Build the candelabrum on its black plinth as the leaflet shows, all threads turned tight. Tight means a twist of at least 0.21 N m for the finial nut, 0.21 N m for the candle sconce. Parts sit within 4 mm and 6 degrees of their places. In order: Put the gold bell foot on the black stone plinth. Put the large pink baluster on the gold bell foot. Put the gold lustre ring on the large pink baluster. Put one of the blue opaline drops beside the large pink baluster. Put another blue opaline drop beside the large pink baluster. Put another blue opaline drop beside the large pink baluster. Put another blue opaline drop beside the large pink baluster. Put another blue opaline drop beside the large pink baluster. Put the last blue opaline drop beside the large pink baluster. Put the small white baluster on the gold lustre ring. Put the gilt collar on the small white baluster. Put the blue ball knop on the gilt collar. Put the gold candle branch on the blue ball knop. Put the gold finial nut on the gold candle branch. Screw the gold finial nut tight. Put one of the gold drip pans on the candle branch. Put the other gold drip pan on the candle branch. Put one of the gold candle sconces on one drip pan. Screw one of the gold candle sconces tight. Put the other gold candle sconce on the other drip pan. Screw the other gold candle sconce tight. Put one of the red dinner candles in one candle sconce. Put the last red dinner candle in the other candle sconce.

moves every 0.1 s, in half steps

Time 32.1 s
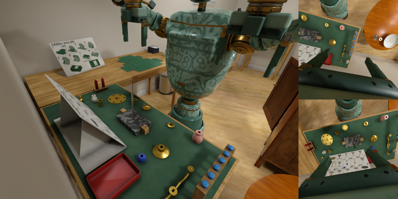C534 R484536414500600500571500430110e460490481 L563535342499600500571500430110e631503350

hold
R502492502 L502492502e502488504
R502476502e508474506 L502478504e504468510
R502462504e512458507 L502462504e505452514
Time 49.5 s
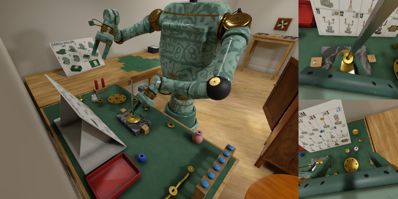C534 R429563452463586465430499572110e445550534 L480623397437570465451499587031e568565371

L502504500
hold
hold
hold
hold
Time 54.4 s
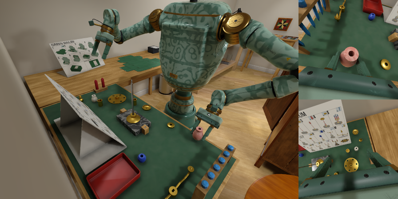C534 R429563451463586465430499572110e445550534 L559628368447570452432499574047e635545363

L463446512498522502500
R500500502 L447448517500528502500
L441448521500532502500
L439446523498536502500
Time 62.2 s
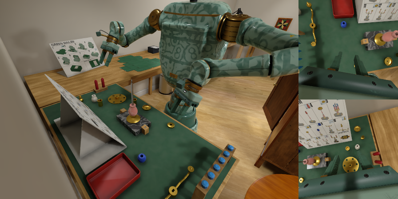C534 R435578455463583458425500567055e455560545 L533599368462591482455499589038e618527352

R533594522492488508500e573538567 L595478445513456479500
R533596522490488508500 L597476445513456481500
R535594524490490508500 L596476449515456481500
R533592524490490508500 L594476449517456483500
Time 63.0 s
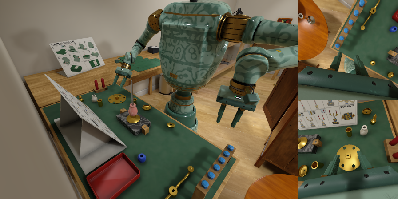C534 R450618464463572441415500553055e484569567 L574588345494600493409498542038e647521366

R510528506498496502500 L562484467514470493500
R504510502 L537490480510482496500
R500502502 L516496491
L506498498500498498500
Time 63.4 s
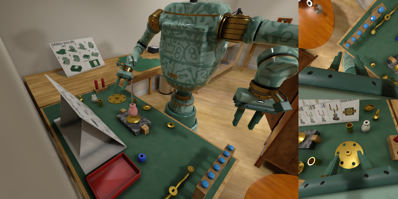C534 R451622465464571440414499551055e486569568 L583585340497600500404497528038e651521369

R500500500498500500500
L500500500
hold
hold
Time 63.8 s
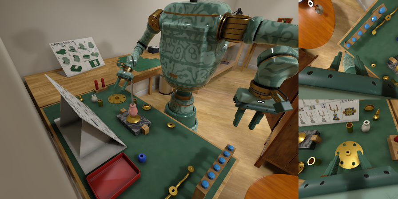C534 R451622465464570439414500551055e486569568 L583585340498600500404498528038e651521369

hold
R497516488502500500500
R493534476502498502500
R489544471
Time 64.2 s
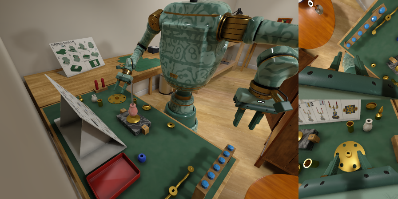C534 R450627462463571440414498550055e486573565 L583585340498600500404498528038e650521369

R489544471
R491532478
R496516490
R498508496
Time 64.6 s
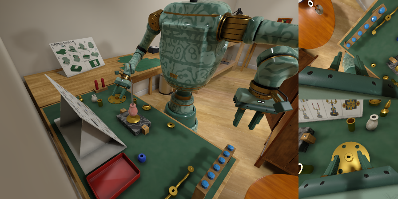C534 R448634457463571439414498550055e486577559 L583585340498600500404498528038e650521369

R498504498500500500460
R498504498500500500460
R500502498500500500460e504504498
Re504502498
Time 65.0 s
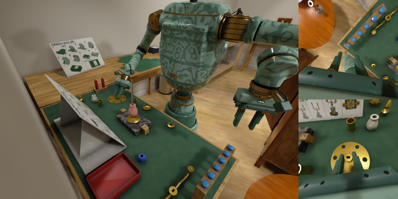C534 R447634457463571439414498550026e486578558 L583585340498600500404498528038e650521369

R500502500
hold
hold
R502476498500500498500
R504446494e486490507
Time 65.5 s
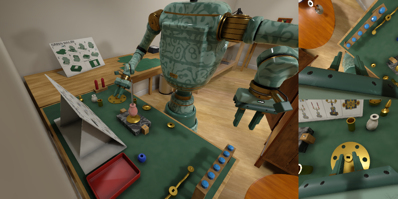C534 R448633457464571440414499550026e485577558 L583585340498600500404498528038e650521369

R507424476498500500500e488498495
R516414457e489512475
R519412443496498502500e490524458
R521416439
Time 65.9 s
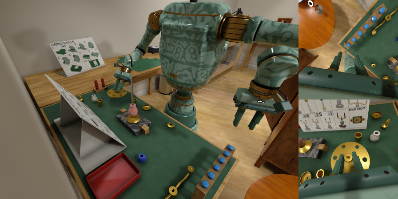C534 R451616449464571439413499550026e483580554 L583585340498600500404498528038e650521369

R523416439496500502500
R525416439
R527416441496500500500e494532414
R529416443496498500500e499530406
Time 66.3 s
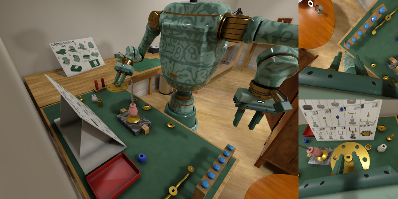C534 R456598436463569438414499550026e480587537 L583585340498600500404498528038e650521369

R533418444e499524398
R535416446e503518388
R538418448498500500500e510512383
R542418450e522506375
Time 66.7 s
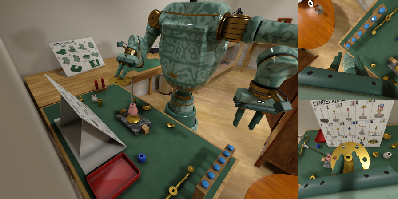C534 R463580424463568437413499550026e482591512 L583585340498600500404498528038e650521369

R546418452498500500500e536498370
R550420452e550488369
R554430447e566480377
R561442445500500500500
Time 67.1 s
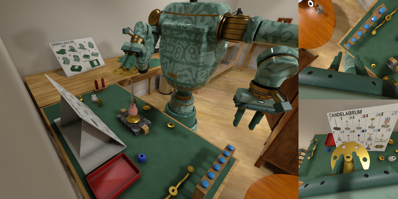C534 R474563413463568437413499550026e493588483 L583585340498600500404498528038e650521369

R569460441502500498500
R573478436e523470441
R575500434502498498500e494474464
R573520438502498498500e495482476
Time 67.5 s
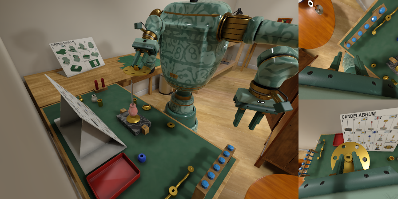C534 R489558398463569438414499550026e500582469 L583585340498600500404498528038e650521369

R567532447502498498500e495488482
R558534455502498498500e495490486
R539524470
R519512487500500498500
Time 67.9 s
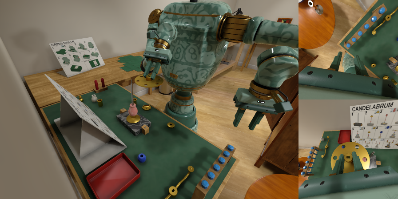C534 R502565388464571439413498550026e500579465 L583585340498600500404498528038e651521369

R508506496
R504502500
hold
hold
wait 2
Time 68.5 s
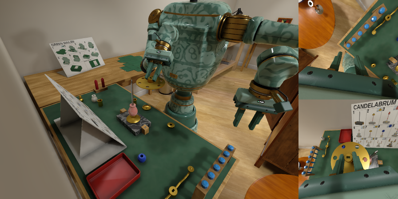C534 R503566387464571439413499550026e500579465 L583585340498600500404498528038e650521369

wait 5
R500496502
hold
hold
hold
R475496515500500502500
R445498529
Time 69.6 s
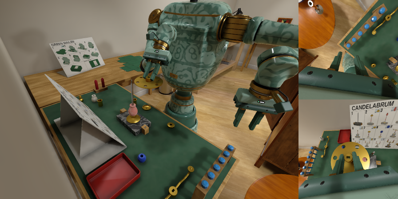C534 R499566389464571439413498550026e499580466 L583585340498600500404498528038e650521369

R422500538500502502500
R414500540498502502500
R432500533498502502500
R455502522
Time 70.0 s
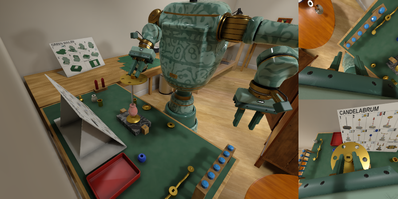C534 R483567397463570439414498551026e488582474 L583585340498600500404498528038e651521369

R479512511
R492518504
R500512502
hold
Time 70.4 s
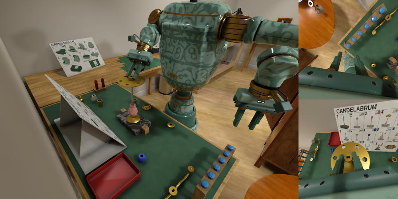C534 R481570398462570440414498551026e484583478 L583585340498600500404498528038e651521369

hold
hold
hold
R500512502
R500524502
